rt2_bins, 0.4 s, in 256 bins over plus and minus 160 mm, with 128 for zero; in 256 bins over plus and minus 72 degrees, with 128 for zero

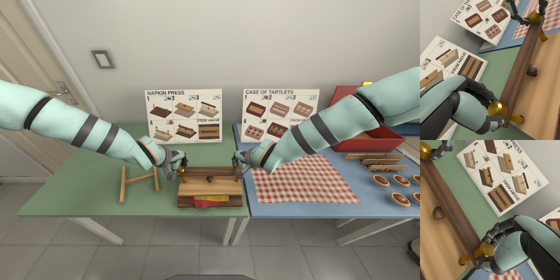R 481 -109 125, 0 0 -100, 95 30 0, 20, tips 12 22 104, 21 55 105, 5 55 105. L 479 116 126, 0 0 -100, -89 46 0, 19, tips 13 -23 104, 20 -55 106, 5 -53 105. Base. Head 0 34. Camera 151 2 572, 74 0 -67, 0 -100 0

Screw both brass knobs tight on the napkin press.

0 127 127 128 128 128 43 239 128 128 128 128 128 128 128 128 128 128 127 128 128 128 43 240 128 128 128 128 128 128 128 128 128 128 128 128 128 128
